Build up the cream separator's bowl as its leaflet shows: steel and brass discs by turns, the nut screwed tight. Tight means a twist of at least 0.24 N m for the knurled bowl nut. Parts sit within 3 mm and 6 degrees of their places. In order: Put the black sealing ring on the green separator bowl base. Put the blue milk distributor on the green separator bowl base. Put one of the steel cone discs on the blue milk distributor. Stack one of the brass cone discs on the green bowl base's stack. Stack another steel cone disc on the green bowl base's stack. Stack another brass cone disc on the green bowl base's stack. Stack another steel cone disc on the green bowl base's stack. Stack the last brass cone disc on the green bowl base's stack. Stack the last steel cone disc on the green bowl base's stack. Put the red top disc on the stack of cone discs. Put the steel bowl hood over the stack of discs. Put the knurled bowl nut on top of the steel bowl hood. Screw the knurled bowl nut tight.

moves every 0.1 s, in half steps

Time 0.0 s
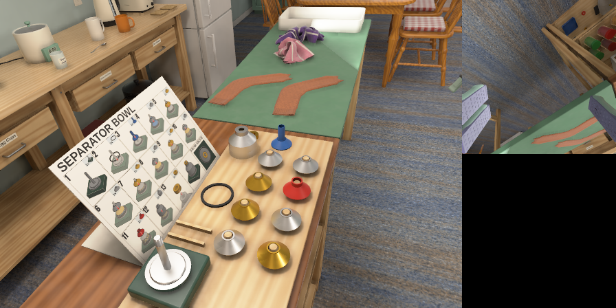C537 R667626481461590520417474451120e730638423

hold
Re494508507
Re485518517
hold
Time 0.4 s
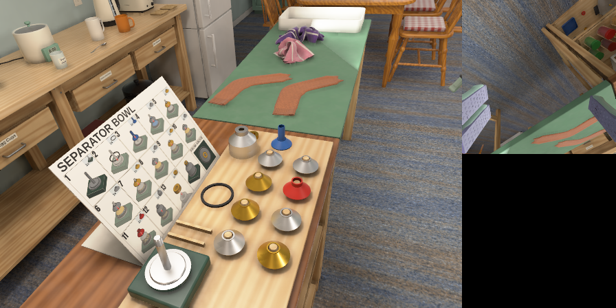C537 R667626481460590520417474451120e729640425

hold
hold
hold
B504504504
B512512511
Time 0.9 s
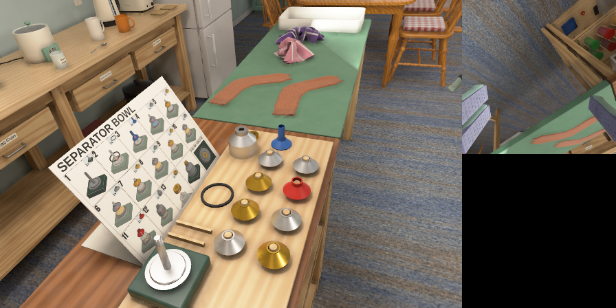C537 R665626481460590519417474450120e728641425

B520521518
B527529525
B532535530
B535538533
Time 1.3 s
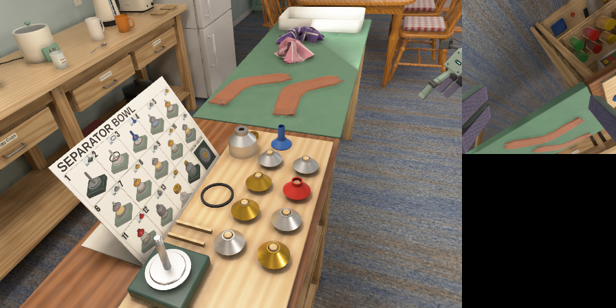C537 R642626475459590517421474445120e707641424

B536540534
B535539534
B533536531
B528530527
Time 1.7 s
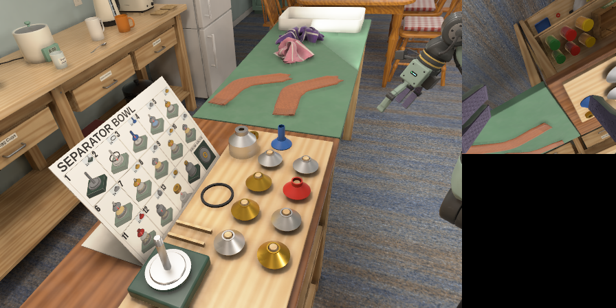C537 R604626463458590512427474437120e678641420

B521523520
B513514513
hold
hold
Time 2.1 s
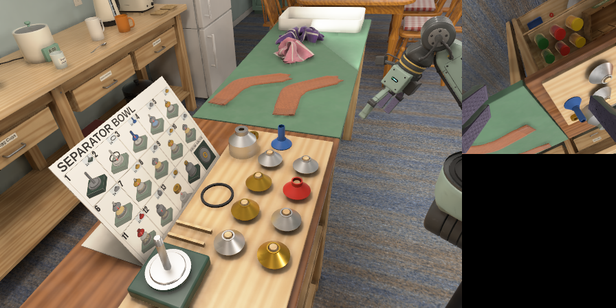C537 R593626458458590511429475434120e666641417

hold
hold
hold
hold
hold
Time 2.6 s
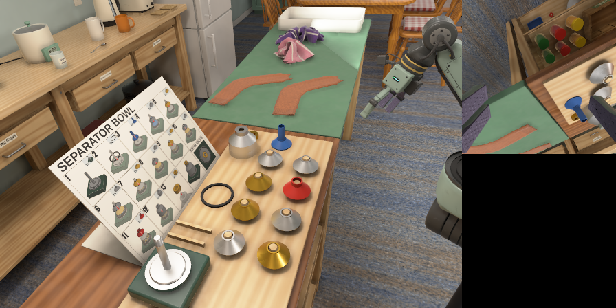C537 R594626459457590511429474435120e666641417

R479502491e506486498
R456502484502498499500e510470498
R438502476506488498500e513456499
R430504473510478498500e511448500
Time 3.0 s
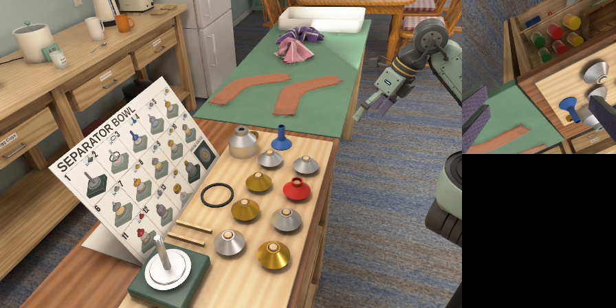C537 R588626456458590511430475433120e668635417

R429504471514470496500e509444501
R436504472516466496500e502442504
R441502477516464497500e492464512
R443504478516464497500
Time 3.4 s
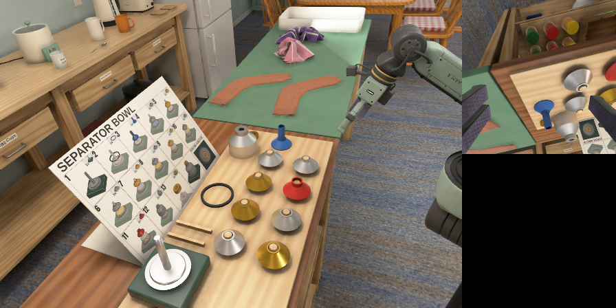C537 R573627450458590511448486416120e668624418

R446504479516464496500
R448504479515466494500
R451502482515466494500
R451502482516466496500
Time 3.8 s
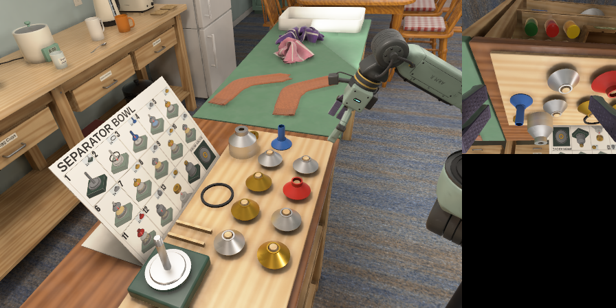C537 R561628446460591510471498404120e661622425

R453502481516464496500
R455502482515466494500
R456502484515466494500
R454502484514464492500
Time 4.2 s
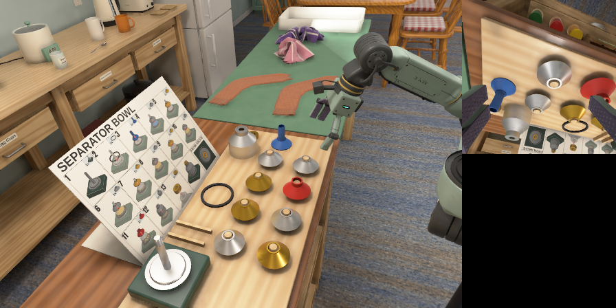C537 R552628442461591510497510401120e653620431

R456504484512464493500
R458504483512466493500
R458502483515466494500
R459500485515466494500
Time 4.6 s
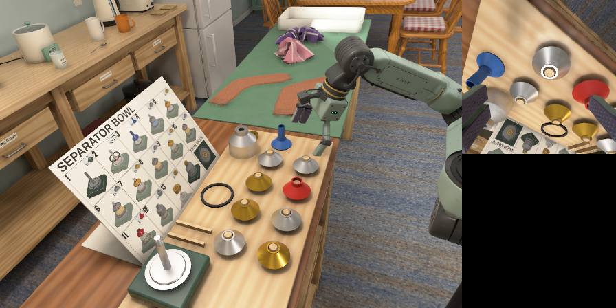C537 R542629438464593510524519405120e643617437

R459502485512466493500
R459502485510464492500
R459502485510464492500
R458502483512466493500
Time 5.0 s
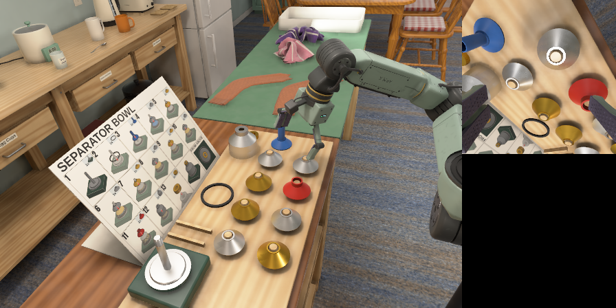C537 R534629435467594508549524416120e633614441

R458502483512466493500
R459502485510464492500
R459502485510464492500e461464505
R459504485510464492500e463452500
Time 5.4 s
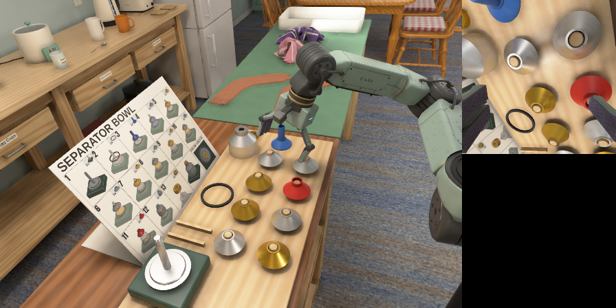C537 R525630432471595507570526434120e623609443

R459502485510464492500e456468503
R458502483507464491500
R456502484507464491500
R458502483507464491500
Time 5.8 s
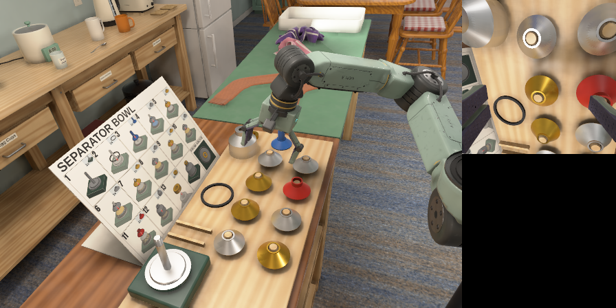C537 R517631429476597506585524454120e612603444

R458502483507464491500
R456502484505464491500
R454504484505464491500e449468493
R454504483505464491500e450462489
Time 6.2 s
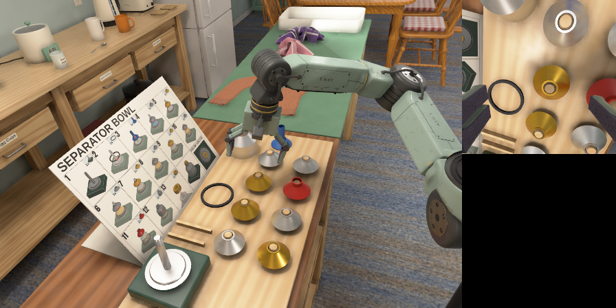C537 R506631425482598504597518483120e600600444

R453502481505464491500e442474490
R453506481502464490500
R449506482502464490500
R449508482502464490500
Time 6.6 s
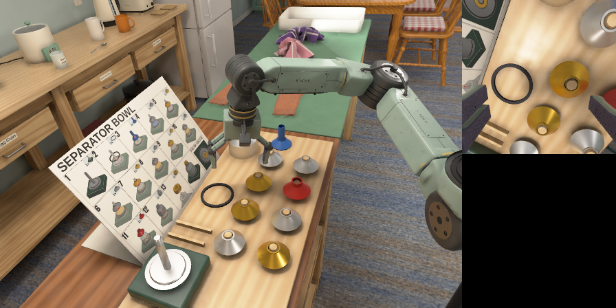C537 R496632421489599502599511509120e587597442

R446510479502464490500
R445514478501464491500
R445520478501464491500
R448526480501466491500
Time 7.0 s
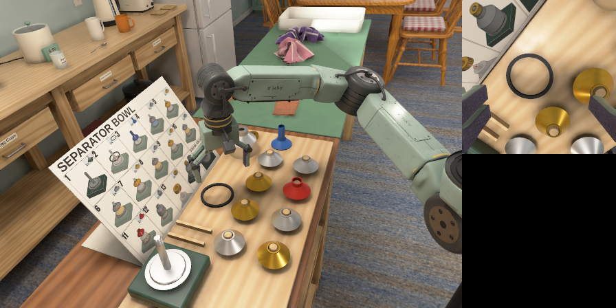C537 R484635416496600501593503536120e571598438

R462528486500474494500e455500482
R477526492498482496500e479488487
R490514498499492498500e495488493
hold
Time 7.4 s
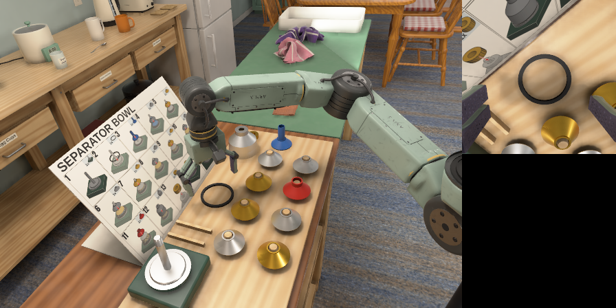C537 R479640414500600500587500549120e565597435

R500500500
hold
hold
hold
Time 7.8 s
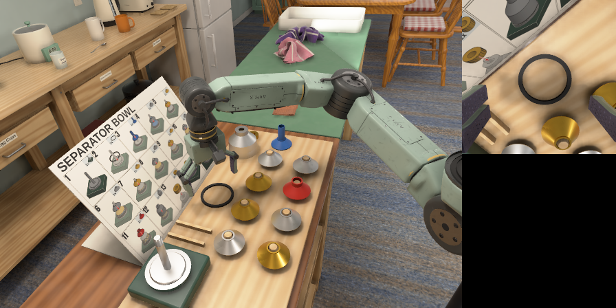C537 R479640414500600500587500549120e565597435

R505514507500500500486
R508530514
R508546514
R505552507
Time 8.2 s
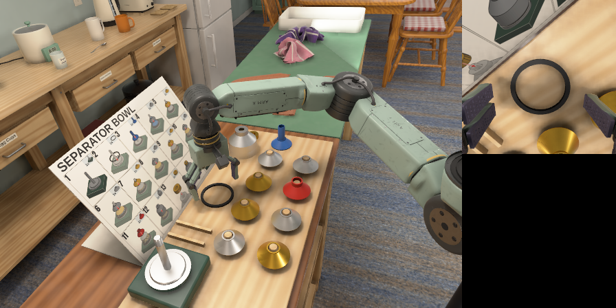C537 R480647416500600500587500549107e567599437

R503544503
R500528500
R500516500
hold
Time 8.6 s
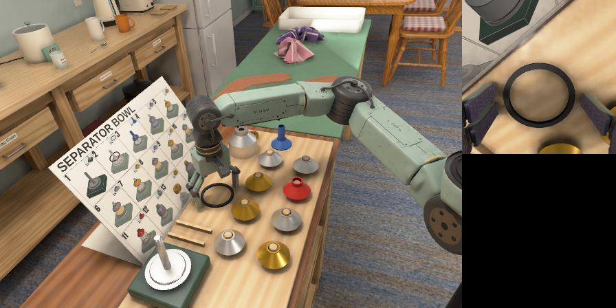C537 R480653417500600500587500549106e567603438

hold
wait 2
R500500500500500500477
hold
hold
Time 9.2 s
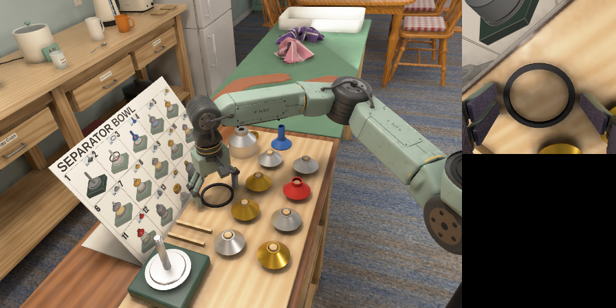C537 R480653417500600500587500549100e567603438

hold
hold
R500500500
hold
R500500500500500500492
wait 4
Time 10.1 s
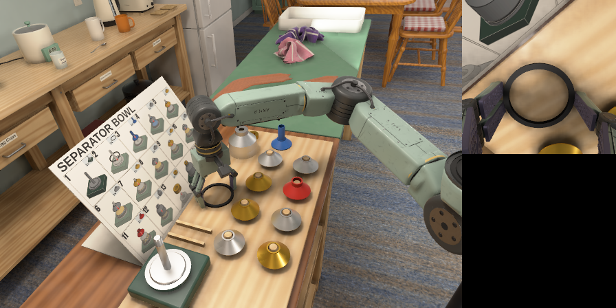C537 R480653417500600500587500549089e567603438

R499480498500498500500
R498460494500494500500
R493438477500486500500
R485428459500476500500
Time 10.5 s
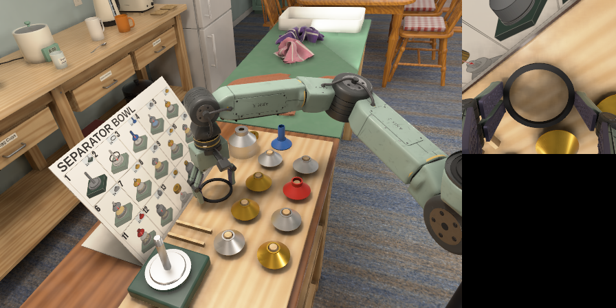C537 R480645415500600500585500553089e566599437

R479428444500468500500
R476440437500464500500
R476450437500464500500
R477456434500464500500
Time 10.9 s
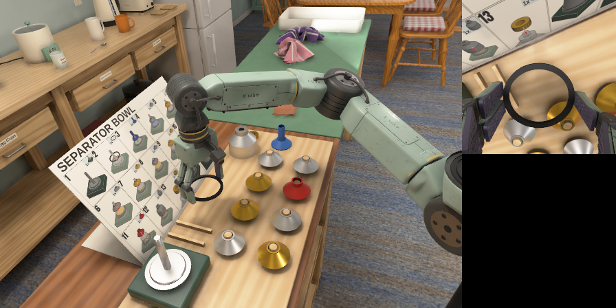C537 R475632402500600500569500572089e558593430

R477458436500466500500
R476462438500466500500
R476464438500464500500
R476466437500464500500
